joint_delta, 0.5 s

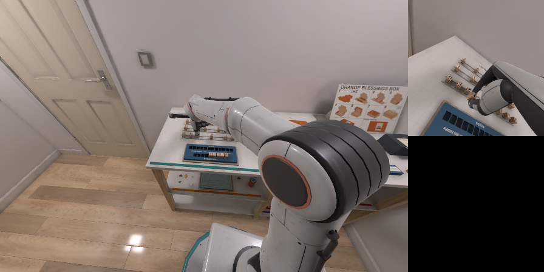R joints -40 12 103 -43 40 41, 578 369 88, 2 0 -100, 98 19 2, 6, tips 21 46 177, 23 84 178, 9 63 91, -14 58 81, -31 59 73. Torso joints 363. Base. Camera 20 180 633, 69 19 -70, 27 -96 0

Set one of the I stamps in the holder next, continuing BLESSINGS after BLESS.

R494353672486486529494t501510498i501491497m500502498r499503498l500501499 B500500500
